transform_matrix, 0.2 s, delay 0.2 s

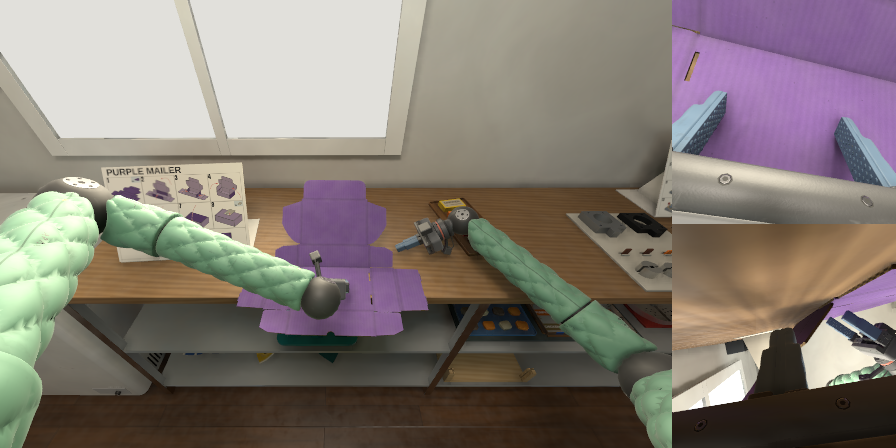R 758 -211 855, -10 88 -46, -99 -11 0, 0. L 628 26 841, 71 -2 -70, -2 -100 0, 100. Base. Head 0 40. Camera 149 -5 1479, 76 0 -65, 0 -100 0
right matrix: 0.048 -0.994 -0.099 0.758 -0.457 -0.110 0.883 -0.211 -0.888 0.003 -0.459 0.855; gripper: 0.000
left matrix: 0.702 -0.022 0.712 0.628 -0.015 -1.000 -0.017 0.026 0.712 0.001 -0.702 0.841; gripper: 0.100
base: 0.000 0.000 0.000
head: -0.001 0.699

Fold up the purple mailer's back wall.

right matrix: 0.045 -0.992 -0.115 0.756 -0.317 -0.124 0.940 -0.120 -0.948 -0.005 -0.320 0.850
left matrix: 0.701 -0.024 0.712 0.629 -0.014 -1.000 -0.020 0.027 0.713 0.004 -0.702 0.823
base: 0.000 0.000 -0.001
head: 0.002 0.699
